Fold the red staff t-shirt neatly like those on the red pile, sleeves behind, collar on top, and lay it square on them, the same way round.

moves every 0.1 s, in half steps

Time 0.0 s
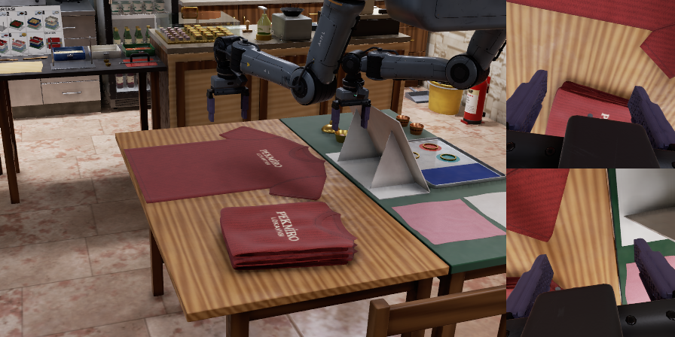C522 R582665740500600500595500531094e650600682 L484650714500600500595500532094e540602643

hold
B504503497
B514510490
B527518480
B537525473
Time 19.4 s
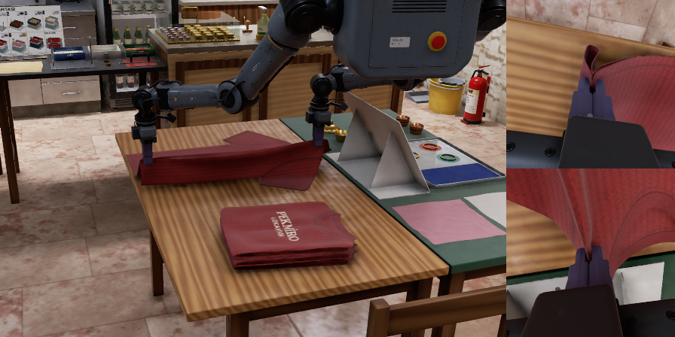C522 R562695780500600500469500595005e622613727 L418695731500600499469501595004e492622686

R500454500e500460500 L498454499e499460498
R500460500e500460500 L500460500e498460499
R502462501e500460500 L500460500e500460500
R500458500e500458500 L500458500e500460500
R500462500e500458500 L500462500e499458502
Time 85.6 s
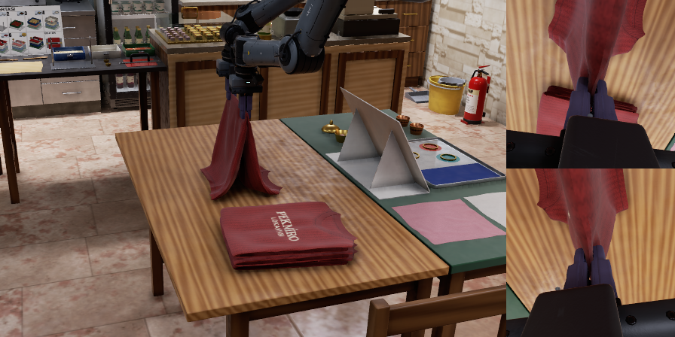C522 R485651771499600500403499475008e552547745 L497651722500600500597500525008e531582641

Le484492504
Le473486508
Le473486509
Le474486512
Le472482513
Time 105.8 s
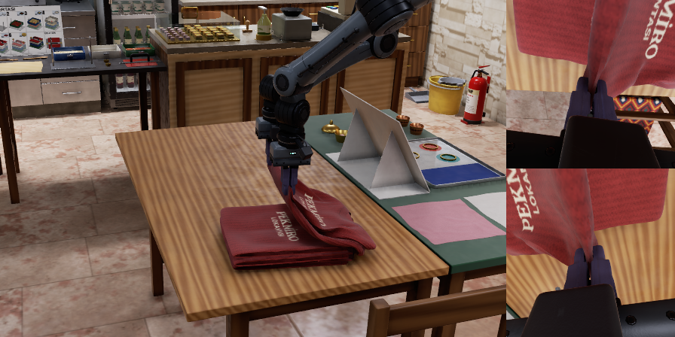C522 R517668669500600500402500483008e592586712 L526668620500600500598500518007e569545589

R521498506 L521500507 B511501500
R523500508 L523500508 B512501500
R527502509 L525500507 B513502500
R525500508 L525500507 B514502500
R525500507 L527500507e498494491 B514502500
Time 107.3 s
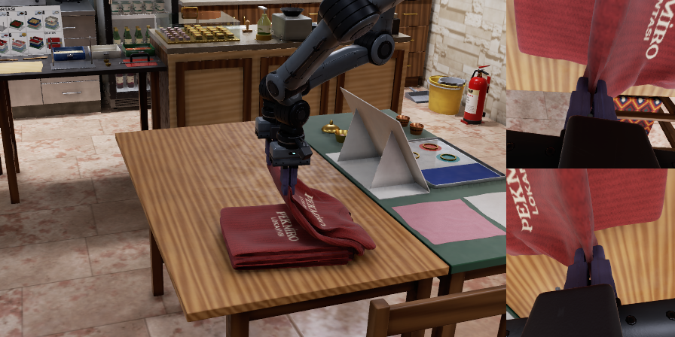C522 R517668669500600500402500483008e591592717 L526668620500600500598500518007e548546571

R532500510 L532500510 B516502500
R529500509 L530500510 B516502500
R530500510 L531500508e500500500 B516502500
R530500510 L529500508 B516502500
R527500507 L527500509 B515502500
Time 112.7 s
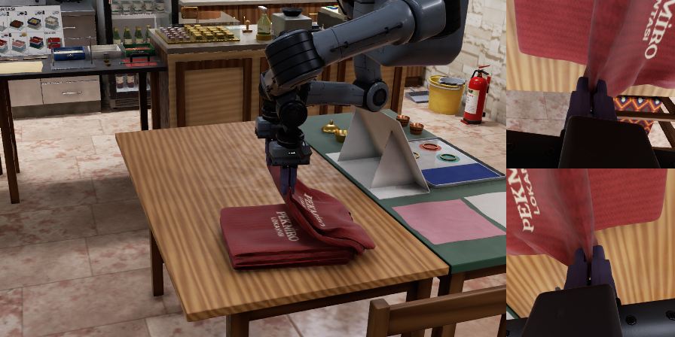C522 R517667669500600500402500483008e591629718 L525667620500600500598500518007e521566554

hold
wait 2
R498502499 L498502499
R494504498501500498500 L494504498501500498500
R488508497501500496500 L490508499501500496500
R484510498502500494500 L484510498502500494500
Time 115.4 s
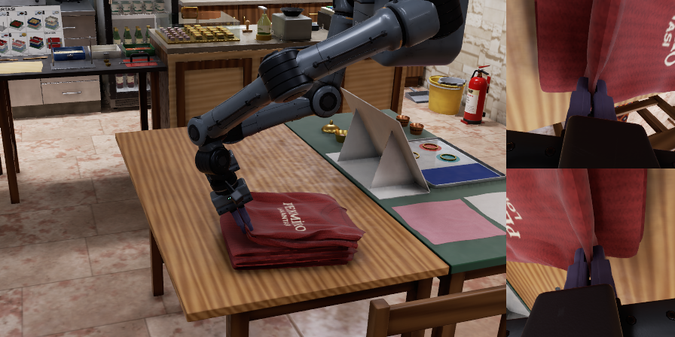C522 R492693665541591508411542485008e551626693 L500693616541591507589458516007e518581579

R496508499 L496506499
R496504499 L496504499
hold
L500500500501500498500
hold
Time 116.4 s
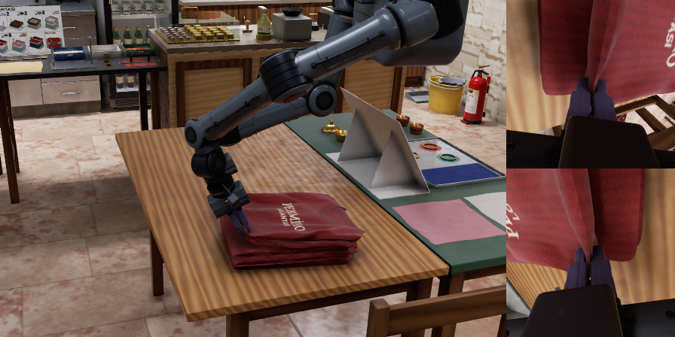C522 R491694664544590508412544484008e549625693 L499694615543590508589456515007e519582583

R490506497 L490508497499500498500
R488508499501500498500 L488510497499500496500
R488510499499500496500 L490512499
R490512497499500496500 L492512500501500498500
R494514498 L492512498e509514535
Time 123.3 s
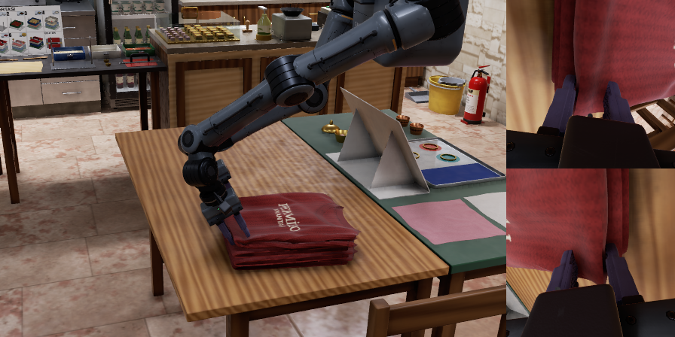C522 R487699664547588508413547484035e542623691 L496699615546588508587453516034e522588598

R492494498502500501500 L494494498
R488492497501498502500 L490490497500498500500
R484486498499498504500 L485486496499498502500
R482482497499500504500 L480482497499500504500
R482478497500500506500 L480478497498500506500
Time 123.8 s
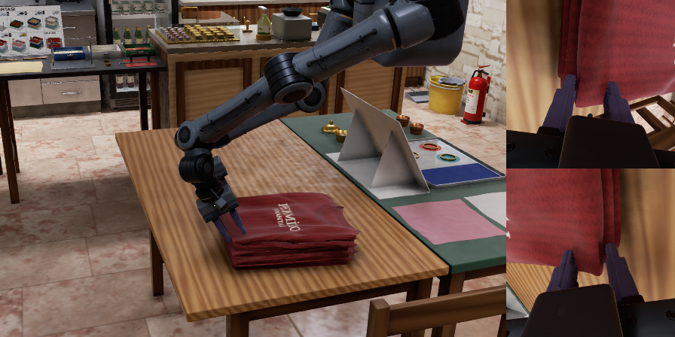C522 R484696663545589508412545484035e540622691 L492695614545589508588455516034e521586597

R481472495499500510500 L483474495498500508500
R485468496496500514500 L485468494497500512500
R486462496496500515500 L485460496497500518500
R488460499497500518500 L484456498497500518500
R488460499497500518500 L486456498497500518500
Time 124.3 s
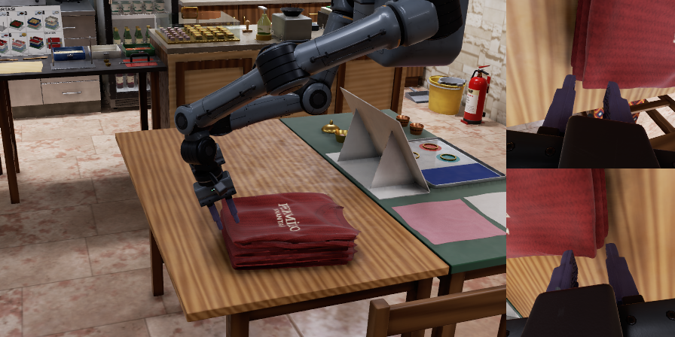C522 R479687662533594506407534483035e545624692 L488687613534594506592466517034e516576579

R492460500498500516500 L493458502497500518500
R496458499498500516500 L498458501498500516500
R501458498496500515500 L500458500498500514500
R500458500496500515500 L500458500498500516500
R500458500498500514500 L500458500498500516500
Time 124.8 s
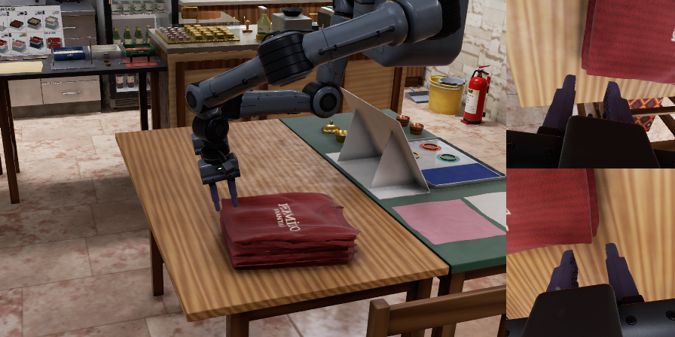C522 R478674662516599503403516482035e552627695 L487674613516599503597484518034e517567564

R500460500498500514500 L500460500498500514500
R499462502498500514500 L500462500496500514500
R502464501496500514500 L500464500496500514500
R500470500497500510500 L500472500497500510500
R500478500498500508500 L500478500498500508500
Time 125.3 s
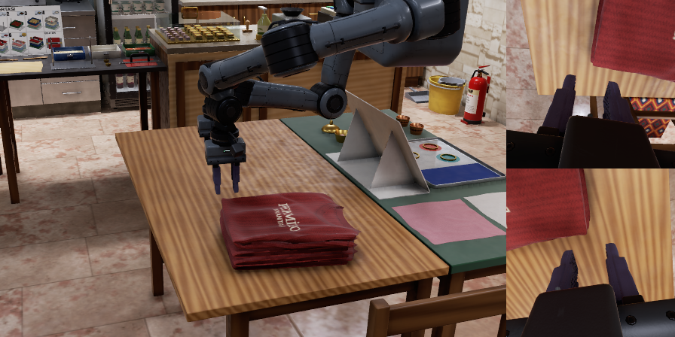C522 R478664662503600501402503482035e557629698 L487664613503600500598497518034e518561557

R498486499498500506500 L500484500
R500492500 L502492501499500502500
L500496500
hold
hold
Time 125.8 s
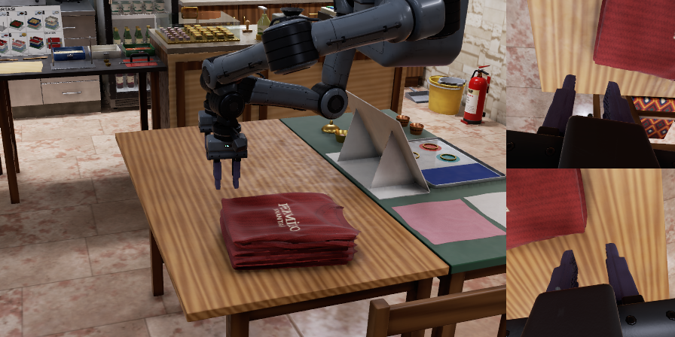C522 R478661662501600500402501482035e557629698 L487661613501600500598499518034e518560556

hold
R503498505501500502540 L505500495499500502540
R508496510501500502540 L513496491501500502540
R516494519499500502540 L525492484501500502540e511490472
R520490528499500504540 L537490477499500504540e515486465
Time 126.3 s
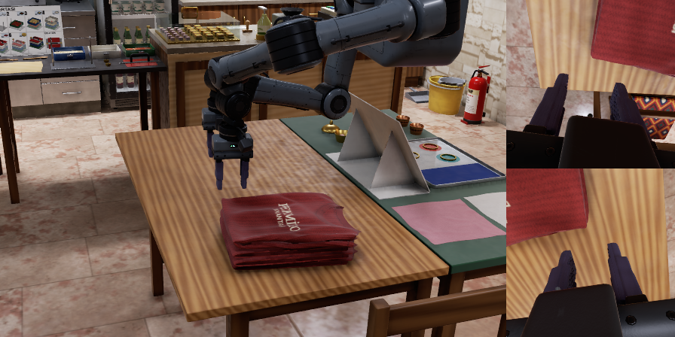C522 R480660665499600500402499482046e560629700 L491660610499600500598501518057e520559552

R527486540498500506540 L549488469498502506540
R531484547498500506540 L559486464498502506530
R535484548498500506527 L562482460499500504500
R535482548500502506500e546504529 L562482460498500506500
R535482548500502506500e547502527 L562482460500500506500
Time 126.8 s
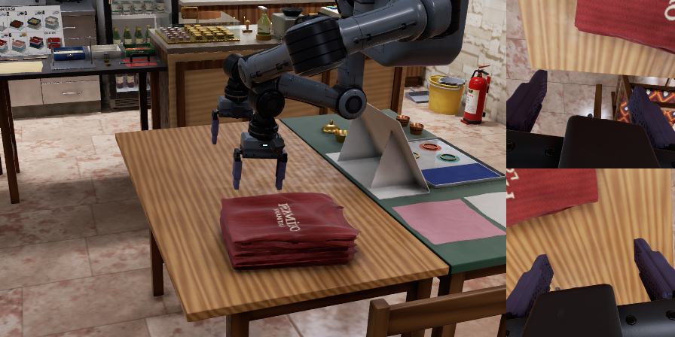C522 R489655678492600499402492483094e572631706 L507655600492600499598508517094e528556538

R534482550498500506500e549500519 L562482460500500506500
R533482548498500506500e548498513 L562484458498500506500
R533482548500500506500 L561484462499500504500
R529486541501500504500 L552486468499500504500
R523488533499500504500 L540488473499500504500
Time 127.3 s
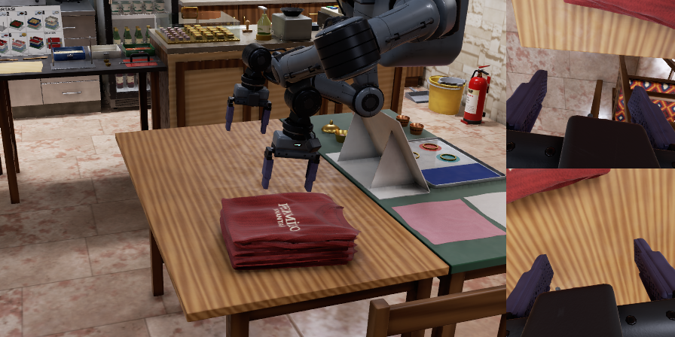C522 R498650691487599498402486483094e586630710 L523651590487599498598513517094e541554525

R513492522 L525492482
R509496513 L515496489499500502500
R502498507502500501500 L507498496
L502500499
hold
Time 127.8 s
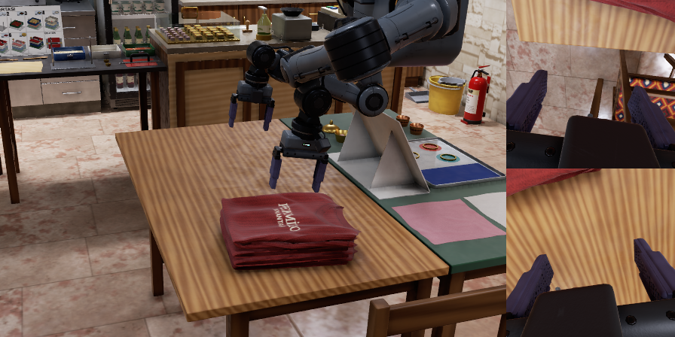C522 R500650694486599498403485483094e590630710 L526650588486599498597514517094e545554521

hold
hold
hold
hold
hold
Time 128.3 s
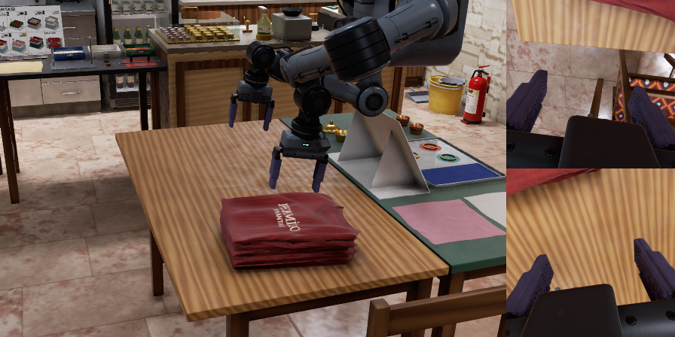C522 R500650693486599498403486483094e590630710 L526650588486599498597514517094e545554522

hold
hold
hold
hold
hold
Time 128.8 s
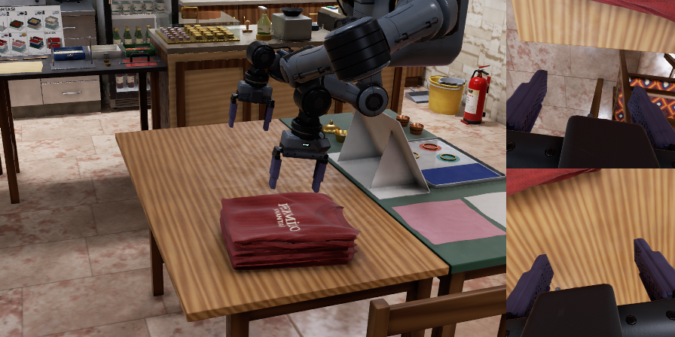C522 R500650693486599498403486483094e590630710 L526650588486599498597514517094e545554522

done
